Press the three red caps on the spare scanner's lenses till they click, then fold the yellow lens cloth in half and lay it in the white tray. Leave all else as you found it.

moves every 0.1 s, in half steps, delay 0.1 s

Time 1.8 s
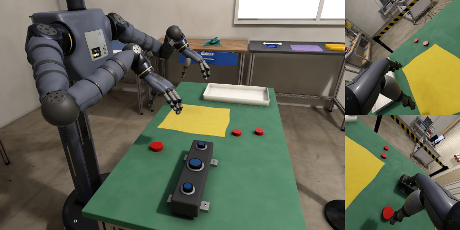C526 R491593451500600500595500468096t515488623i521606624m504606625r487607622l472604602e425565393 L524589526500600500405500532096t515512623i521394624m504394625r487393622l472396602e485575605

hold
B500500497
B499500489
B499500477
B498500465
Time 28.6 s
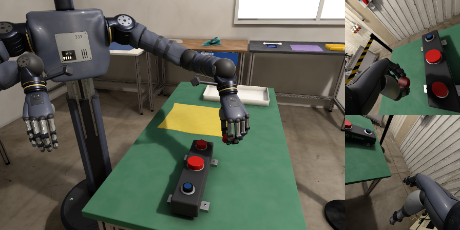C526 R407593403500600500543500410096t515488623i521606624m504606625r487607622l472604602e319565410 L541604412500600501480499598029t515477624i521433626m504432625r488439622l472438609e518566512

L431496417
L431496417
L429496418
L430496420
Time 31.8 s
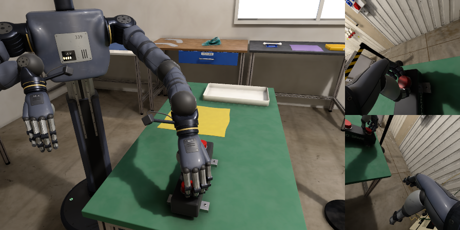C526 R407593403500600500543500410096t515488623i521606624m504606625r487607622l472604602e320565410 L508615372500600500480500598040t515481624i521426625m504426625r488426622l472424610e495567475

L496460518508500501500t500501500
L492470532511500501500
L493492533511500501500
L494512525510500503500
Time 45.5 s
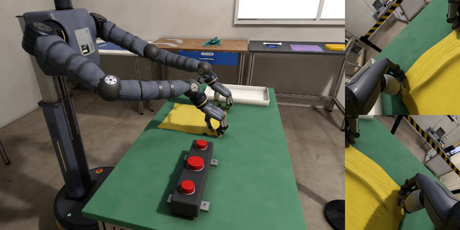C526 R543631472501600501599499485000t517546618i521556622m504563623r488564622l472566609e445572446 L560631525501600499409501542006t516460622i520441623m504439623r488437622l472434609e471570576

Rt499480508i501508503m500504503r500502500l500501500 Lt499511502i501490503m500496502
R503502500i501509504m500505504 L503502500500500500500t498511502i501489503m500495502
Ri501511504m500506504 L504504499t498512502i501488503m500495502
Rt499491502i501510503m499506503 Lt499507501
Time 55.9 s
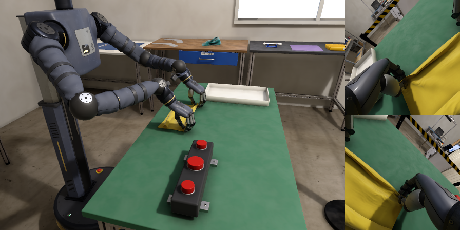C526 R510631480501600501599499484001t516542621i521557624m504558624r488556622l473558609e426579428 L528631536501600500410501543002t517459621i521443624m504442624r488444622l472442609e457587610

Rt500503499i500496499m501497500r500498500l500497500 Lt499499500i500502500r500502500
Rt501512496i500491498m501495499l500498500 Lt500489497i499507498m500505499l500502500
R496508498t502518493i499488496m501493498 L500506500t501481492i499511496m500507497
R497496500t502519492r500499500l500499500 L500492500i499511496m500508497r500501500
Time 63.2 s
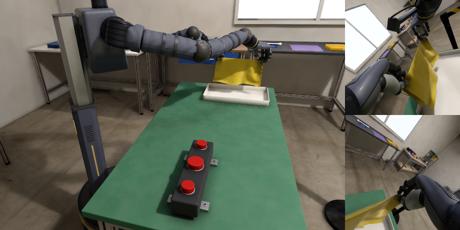C526 R620584576530594517582466546000t518543622i523557626m504552624r488548622l472550609e527553503 L564583593531594514414534462000t518458623i523443626m504446626r488451622l473450609e466568625

hold
hold
hold
hold
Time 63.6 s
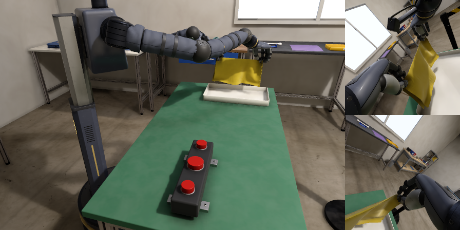C526 R620584576530594517582466546000t518543622i523557626m504552624r488548622l472550609e527553503 L564583593531594514414534462000t518458623i523443626m504446626r488451622l473450609e466568625

hold
hold
hold
hold
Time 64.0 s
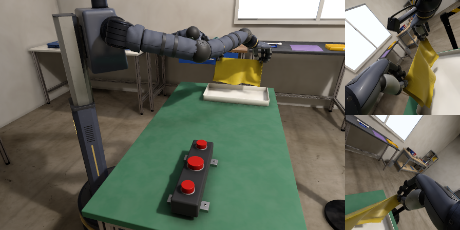C526 R620584576530594517582466546000t518543622i523557626m504552624r488548622l472550609e527553503 L564583593531594514414534462000t518458623i523443626m504446625r488451622l473450609e466568625

hold
hold
hold
hold
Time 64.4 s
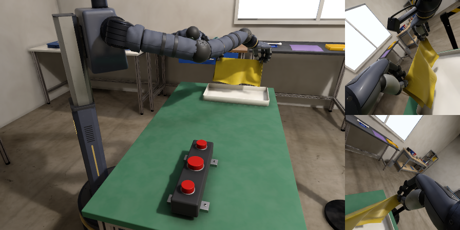C526 R620584576530594517582466546000t518543622i523557626m504552624r488548622l472550609e527553503 L564583593531594514414534462000t518458623i523443626m504446626r488451622l473450609e466568625

hold
hold
hold
hold
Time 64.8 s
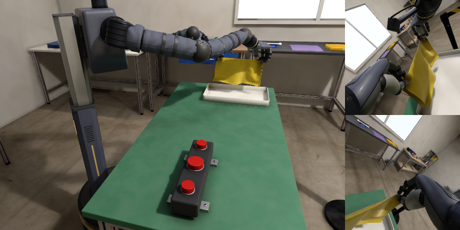C526 R620584576530594517582466546000t518543622i523557626m504552624r488548622l472550609e527553503 L564583593531594514414534462000t518458623i523443626m504446626r488451622l473450609e466568625

hold
hold
hold
hold
R502518506 L502516506e497496510
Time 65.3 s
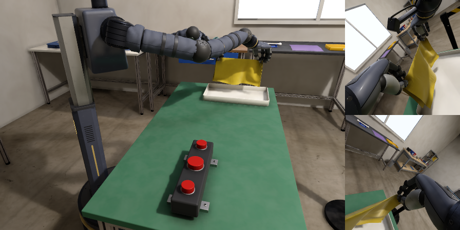C526 R620584576530594517582466546000t518543622i523557626m504552624r488548622l472550609e527553503 L564583593531594514414534462000t518458623i523443626m504446626r488451622l473450609e466568625

R504538515 L504536512e495496516
R506560521 L506558518e489508516
R506570518 L506570518
R502572506 L501572507
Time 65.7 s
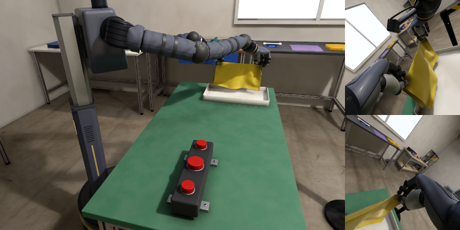C526 R621591579529594517582466546000t518543622i523557626m504552624r488548622l472550609e526555507 L565590595531594514414534462000t518458623i523444626m504446626r488451622l473450609e465568627

R497564490 L495566491
R490550465 L489550463e497518482
R486534445 L484534444e508498484
R484528437 L482530438e513486485
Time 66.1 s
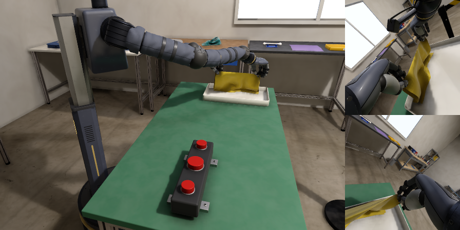C526 R620605576530594516582466546000t518543622i523557626m504552624r488548622l472550609e524562507 L564605591531594514414534462000t518458623i523444626m504446626r488451622l473450609e463574625

R482532438 L481532439e517480482
R483536442 L481536446e516486478
R484540447 L484540449500500500500e508502471
R486540453 L485542454e501516466
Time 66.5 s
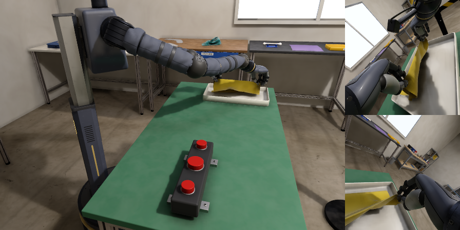C526 R617612564530594517582466546000t518543622i523557626m504552624r488548622l472550609e522567493 L561611580531594514414534462000t518458623i523443626m504446626r488451622l473450609e466571621

R487540457 L486540455e499520466
R488540461 L488542461e497520467
R489540463 L487540464e497518467
R493536468 L488536469
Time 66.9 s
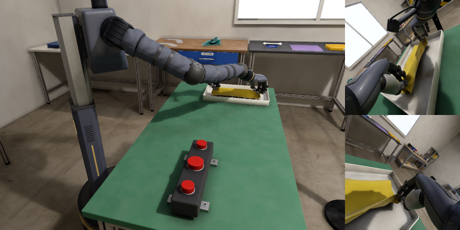C526 R614622554530594517582466546000t518543622i523557626m504552624r488548622l472550609e519571485 L558621570531594514414534462000t518458623i523444626m504446626r488451622l473450609e466574614

R492530473 L493528475
R495516484t499513494i497489495m500499498r500504500l499504500 L496518485t499485493i497511495m500504497r500496500l499496500
Rt498498500i498499498m500507500r500508500l499511501 L498506497t498500499i498500498m500496499r500492500l498489501
Rt497488502i498507500m500512501r500513500l499514501 Lt497511502i498493500m500490500r500488500l499485501
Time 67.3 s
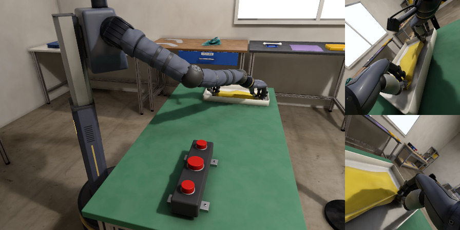C526 R612627549530594517582466546000t517543622i522557626m504553624r488550621l472552609e517573481 L557626565531594514414534462000t518458623i522443626m504446625r488450622l472449609e466577608

Rt498485503i499508500m500512501r500509500l500510500 Lt497514502i499493500m500490500l500489500
Rt499487503r500509500l501505499 Lt498514502i499493500r500491500
Rt500494501i500503500m500503500l501504499 Lt499506500i500497500l501496499
Rt500499500 Lt500501500r500496500
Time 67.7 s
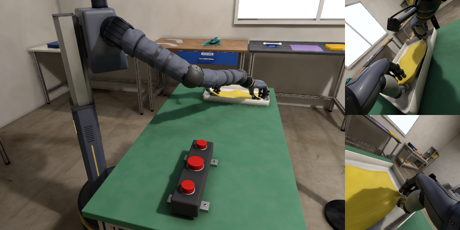C526 R613627549530594517582466546021t515529625i521565625m504565625r488562621l472564609e517573481 L557626565531594514414534462021t515471624i521436625m504436625r488438622l472436610e466577609

Rm500499500
hold
hold
R499484498t500498500i500502500m500502500r500502500l500502500 L498482497t500502500i500499500m500498500r500498500l500498500
R498464494t500496500i500504500m500504500r500505500l500504500 L497464492t500504500i500496500m500496500r500495500l500495500
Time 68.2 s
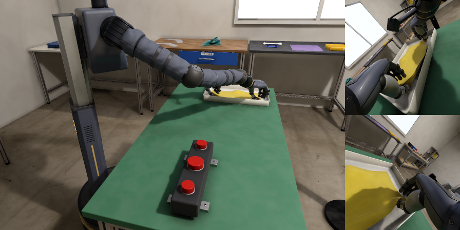C526 R613627549530594517582466546020t515529624i521565625m504564625r488565621l472567609e517573481 L557626565531594514414534462021t515471624i521435625m504435625r487435622l472433609e466577609

R500446487t500487500i500512500m500513500r500511500l500512500 L494448489t500513500i500488500m500488500r500489500l500487500
R501438482t500482500i500518500m500516500r500518500l500516500 L492438486t500518500i500482500m500484500r500486500l500482500
R500426474m500515500l501513500 L485426481i500485500m500485500r500487500e515472506
R503416468r500510500 L480416475r500490500e523456507
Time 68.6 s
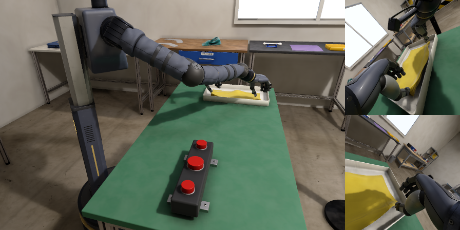C526 R613618548530594517582466545035t515522624i521572625m504572625r488572622l472575609e518570476 L556618564531594514414534462036t515478624i521428625m504428625r487428622l472424610e467574610

R504412466l500504500 L478412472e526446505
R503420468 L479420473e523450500
R502438476 L485438481e519456498
R501458484 L490458487e514462499
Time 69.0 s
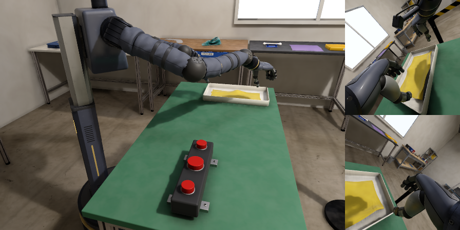C526 R613601541530594517582466546059t515510624i521584625m504584625r488585622l473586609e519562468 L552600558531594514414534462059t515490624i521416625m504416625r487416622l472413609e472564611

R502480493 L495480494e508474501
hold
hold
hold
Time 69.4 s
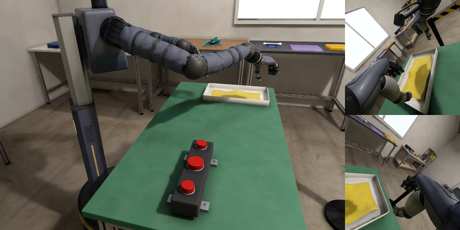C526 R614593538530594517582466546059t515509624i521584625m504584625r488585622l472587609e519560466 L550593556531594514414534462060t515491624i521416625m504416625r487415622l472413609e474559611

R496512505496496505500t500505500i500496500m500496500r500496500l500496500 L505512504498500504500t500495500i500504500m500504500r500504500l500504500
R493528511493494511500t500513500i500488500m500488500r500488500l500489500 L508528507496502511500t500487500i500512500m500512500r500512500l500512500
R492546516489492516500i500488500m500488500r500488500l500489500 L513544510493504518500i500512500r500512500
R492556522487490520500t501504500i500498500m500499500r500494500l500495500 L517556512492506522500t500496500i500502500m500501500r500505500l500505500
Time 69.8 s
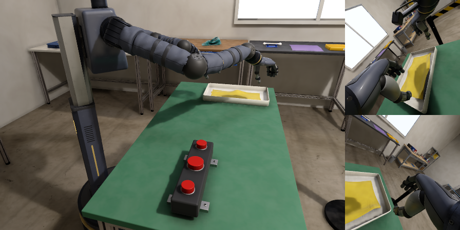C526 R613596539526595515582470548051t515514624i521580625m504580625r488581622l472582610e520560468 L551596556528595513412530462051t515486624i521420625m504420625r487419622l472418610e474560611

R490562526486488521500t501512498i500494499m500498499r500496500l500496500 L519562511490506523500t501487498i500505499m500502499r500503500l500503500e499506496
R488562524486488521500t501500500i500499500m500499500r500498500 L519564511490506526500t500501500i500502500m500501500r500502500e504492495
R487562523484488522500t501510498i500492499m500494499 L519560511491506525500t501490498i500508499m500506499e503494488
R490556523486488521500t499497501i500500501m500498501 L517558509490506523500t500504501i500501501m500502501e499504483
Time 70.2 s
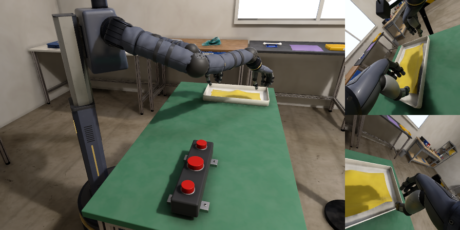C526 R610609543510599507581488557032t516525624i521572625m504574625r488572622l472575610e522561478 L554609558511599505407512465032t515474624i521428625m504426625r487427622l472426609e473561610

R492544519489490516500t500505499i500497500m500499500 L513546507491504517500t500495500i500502500m500501500
R494534512493494511500t499495501i500502501 L508532507494502512500t499504501i500498500
R496516505496498505500i500501500 L504516502
L500504500i500498500
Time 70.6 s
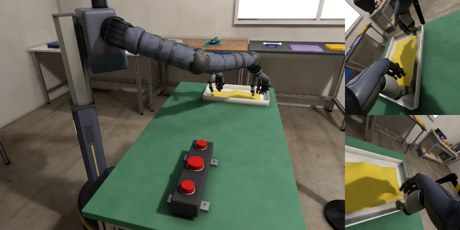C526 R608619547498600499578502563029t515526624i521570625m504572625r488572622l472574610e524562489 L556619560498600499406498467030t515474624i521430625m504428625r487428622l472426609e473562606

hold
Lt500501500
hold
hold
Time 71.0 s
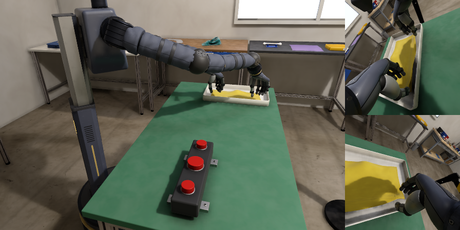C526 R608620547497600498577504563034t515522624i521571625m504571625r488572622l472574610e524562490 L556620560497600499405496468034t515477624i521429625m504428625r487428622l472426609e473562606

R500518500 L500518500
R500536500 L497536500
R500544503 L498542501
R501540504 L500540503
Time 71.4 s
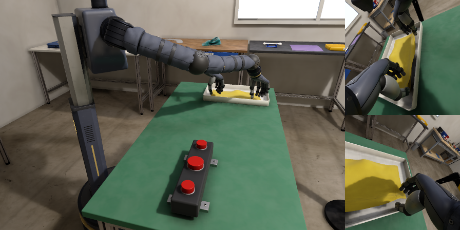C526 R608624547497600498577504563034t515522624i521571625m504571625r488572622l472574610e524563492 L556623560497600499406496467034t515477624i521429625m504428625r487428622l472426609e473564605

R499534506 L498534504
R499526506 L498526504
R498522501m500501501 L500516503
hold
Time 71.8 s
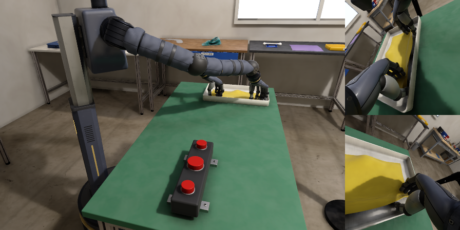C526 R608629548498600499578502563032t515522624i521569625m504570624r488572622l472574610e523565496 L556630561497600499405497468034t515477624i521429625m504429625r487428622l472426609e472567603

Rt500505500i501497500m500497501r500495500l500495500 Lt500495500i500504500m500504500r500505500l500505500
Lm500509500
Rt500505500i500497501m500497501r500495500 Lm500503501r500506500
Rt500504500i500498501m500497501r500495500l500495500 Lt500496500i500503501m500504501r500505500l501505500
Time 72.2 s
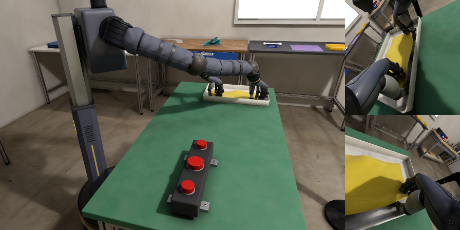C526 R608630548498600500578501563027t515525624i521567625m504567624r488568622l472570610e523566496 L556630561499600499405498468028t515474624i521431625m504432625r487432622l472430609e471567603

Rt500504500i500498501 Lt500496500i500503501m500503501
Rt500501500i500501500m500502501r500496500l500495500
Rt501511497i500495499m500499500r500496500l501496500 Lt500499500i500501500m499500500r500503500l500503500
Rt502520493i500490497m500496499 Lt501490497i500506498m500503499r500504500l500504500
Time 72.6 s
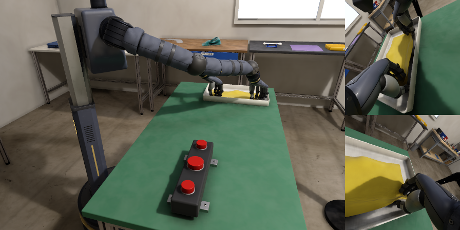C526 R608630549498600500578501563019t515529624i521564625m504564624r488563622l472565610e523566496 L556630561499600499405498468020t515470624i521434625m504436625r487437622l473435609e471567603

Rt503525491i500487497m500494499 Lt502481494i499510497m500505498
R496518495495500504500t502517493r500499500 Lt502481493i499510497m500506498
Rt502514494i499492497m500497500r500498500l500498500 Lt502482493i499511497m500505499
Rt502515494i499491497m500497500r500497500l500497500 Lt501488495i500511497m500505499r500501500l500501500
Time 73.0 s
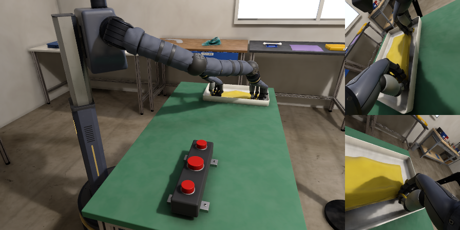C526 R608630549498600499578502563000t516543620i521558623m504559623r488560622l473562610e523566496 L557630561498600499405498468001t517455620i521439624m504440624r487440622l473438609e471567603

R500510497i499490497 L500504503
R502494499m500496500r500498500l500498500 L501490504t501489495i499513496m500505498r500503500l500503500
R502478506500500500500t502516493i500489496m500496499r500498500l500498500 L505472509501500502500t501489495m500506498
R504458515503500498500t502516493i500488496m500495499r500498500l500498500e506482485 L505456516502500496500t501489495i499513496r500503500l500503500
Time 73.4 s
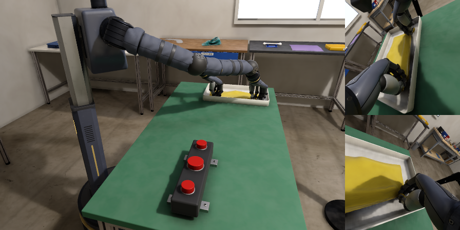C526 R608630548497600498577504563000t516544621i520558624m504558623r488557622l473559610e523565496 L557629561497600499405497467000t517452619i521440624m504442624r487442622l473440609e472567604

R504446525505500494500t502516493r500498500l500498500e507478487 L505446526504500492500t501488495i500513496e504474538
R506440534507500489500i499487496r500498500l500498500 L506442534503500488500i500514495m501504499r500502500l500502500
R507446535509500488500t502516492i499486495m501496499r500498500 L509448534503500488500t501487494r500502500l500502500
R505460526508500491500t502517492r500498500l500498500 L506462528503500490500i499512496m500504499r500502500l500502500
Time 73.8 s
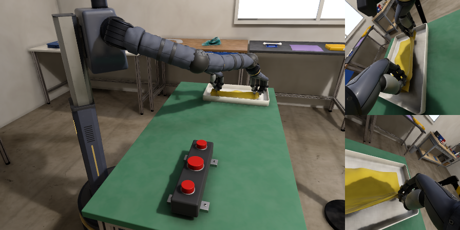C526 R609619554502600502577498563000t516546621i522558625m504555623r488555622l473557610e525562493 L558619566503600501405503468000t516449619i521443624m504446623r487445622l473443609e472563611

R505476516i499485495 L505476516504500495500m500504499r500502500l500502500
R502490506503500498500m500496498r500499500 Lt499512506i500500501m500499502r500504500l500504500
Rm500495498r500499500l500499500 Lt499510506i500503501m500501502r500503500l500503500
Rt502518491i498485494r500498500l500498500 L500500500t500508505i500504500m500502502
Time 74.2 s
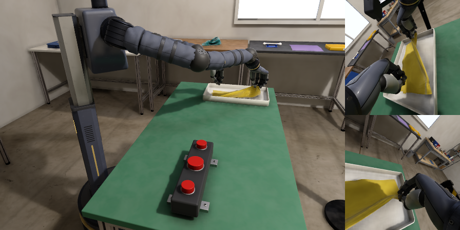C526 R610613558506600506577492563000t517546621i523557625m505555624r488553622l472555610e525561493 L560613570508600503406508468000t515450619i521443625m504447624r487447622l472445610e472561616

Rt502519491 Lt500502502i500506500
Rm500495498 Lt501497499i500503499m500501499 B500500500
Ri497485494 Lt502485495i499509497m500504498
R498496501 L498498501t503475489i499514494m500507497
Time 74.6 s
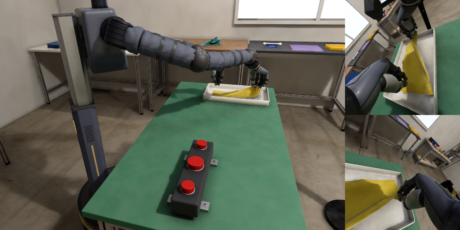C526 R610613558506600506577491563000t517546621i523557625m504555624r488552622l472553610e525561492 L560613570508600503406508468000t515458624i521446626m504448625r487449622l472447610e472561615

R497492502m500494498 L497496502499500498500t502485494i499509496m500504498
R498492501499502498500 Lt501496498i499505498m500501499
L497500502t500501500i499502499m501500500
Rt503519491i499484494r500499500 L498500501
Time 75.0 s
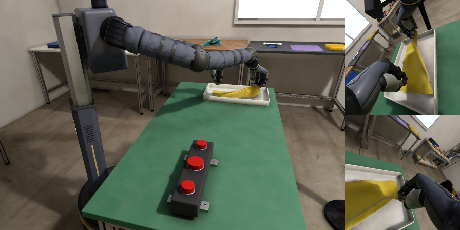C526 R610612558507600506577491563000t516546621i521557626m504554624r488551622l472553610e525560492 L559612571508600503406509467000t515454623i521446626m503450625r487449622l472447610e472561616

Rl500499500
Ri499483493
Rt503520490m501494497 Lt500498499
Rr500499500 L499500498l500499500
L498504494500504500500t500505500i500496500m500494500r500493501l499494501
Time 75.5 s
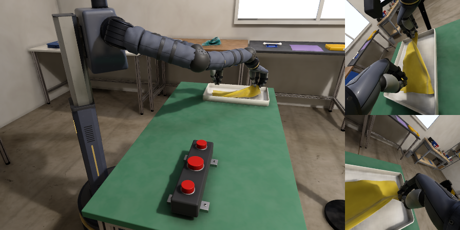C526 R610612558507600505578491562000t516546622i522557626m504554625r488550622l472552610e525560492 L559612571508600503406509468000t515456624i521446625m504449625r487449622l472447610e472561617

L497508490501508502500t500518501i501486501m499485501r500485501l499488501
L496510488500510503500t500526501i501482501m500479502r500476500l499478500
L497508487498510501500t500523500i500481500m500480500l501481499
L497508487498510501500r500489499l501487499
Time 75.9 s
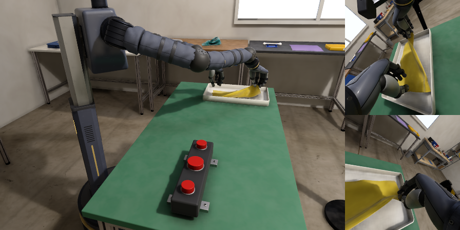C526 R610612558507600505578491562000t516546622i522557626m504554625r488550622l472552610e525560492 L559614569507600502404507473028t515475625i522432626m504433626r487431623l471431610e472561616

L496510488501510502500t500504500r500495499l501494499
L497510487501510502500
L497510487498510501500m500499500l500498500
L497510487498510501500
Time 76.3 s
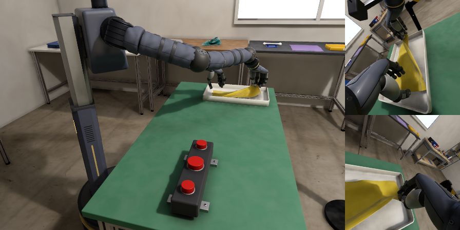C526 R610612558507600505578491562000t516546622i522557626m504554625r488550622l472552610e525560492 L558616566506600502402507480044t515483624i521423626m504424625r487423621l472422609e472562616

L497510490500510503500
L496510488500510503500
L496510488498510501500
L497510487500510500500
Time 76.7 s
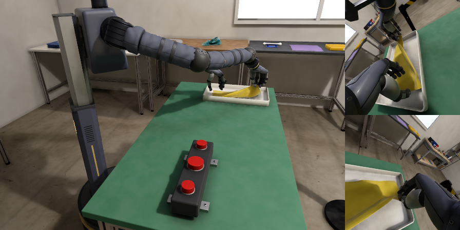C526 R610612558507600505578491562000t516546622i522557626m504554625r488550622l472552610e525560492 L557618563505600501401505488044t515482625i521423626m504424625r487423621l472421609e471563615

L500510490501510502500
L498510491500510503500
L498512491498510501500
L499516493
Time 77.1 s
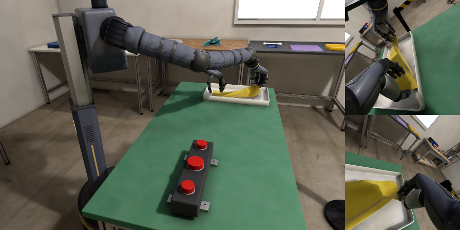C526 R610612558507600505578491562000t516546622i522557626m504554625r488550622l472552610e525560492 L557621561504600500400504495044t515482625i521423626m504424625r487423621l472421609e471564614

L498522494
L499526496
L500526497
L502524499
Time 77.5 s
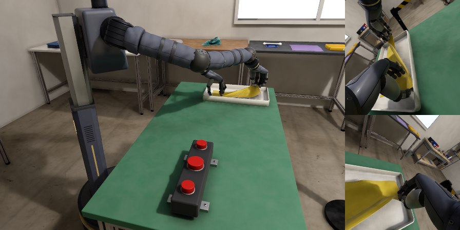C526 R610612558507600505578491562000t516546622i522557626m504554625r488550622l472552610e525560492 L557625560504600500400504497044t515482625i521423626m504424625r487423621l472421609e471566613

L500522500
L501522502
L500520500
Le502498496
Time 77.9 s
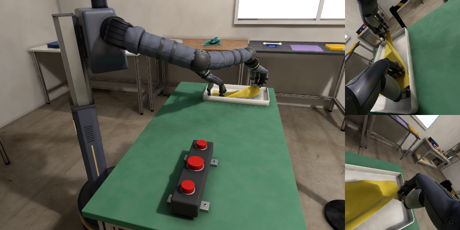C526 R610612558507600505578491562000t516546622i522557626m504554625r488550622l472552610e525560492 L558630560504600500400504497045t514483624i521423626m504424625r487423621l472421609e470568611

L498512501t501500500
hold
Lt502501500
hold
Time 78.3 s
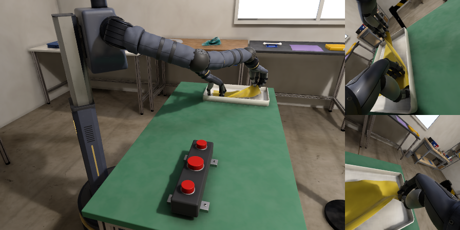C526 R610612558507600505578491562000t516546622i522557626m504554625r488550622l472552610e525560492 L557630559503600500400503497044t514482624i521423626m504424625r487423621l472421609e470568610

Rt503522488i497482492m501493496 Lt502497501i500505500m500504500r500504500l500503500
R498504501t503524487i497481491m501492496 L500512503500500500500t501493501i500509500m500508500r500508500l500507500
R497506500t503525487 L501510502501500502500t502492499i499505499m500502499r500506500l500506500
R497508500i502480492 Lt503478495i499510497m500505498r500505500l500506500
R497506500i504480492 L501510502501500502500t504466489i499516495m500508497r500504500l500505500
